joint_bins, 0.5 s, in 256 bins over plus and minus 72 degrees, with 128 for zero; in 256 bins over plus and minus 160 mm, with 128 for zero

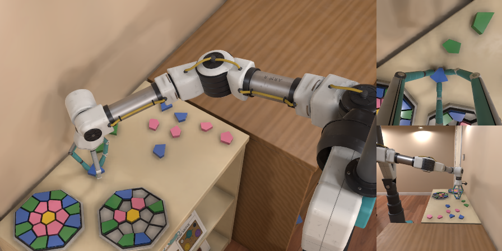R joints 79 12 -95 59 82 -77 -150, 711 -61 15, 0 0 -100, -95 -32 0, 32, tips 0 -22 199, 19 11 199, -20 12 199. Torso joints 353. Base. Camera 54 676 1418, 26 -57 -78, -90 -43 1

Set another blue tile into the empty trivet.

130 137 131 151 126 123 172 24 128 128 128 128 128 128 128 128 128 128 128 128 128
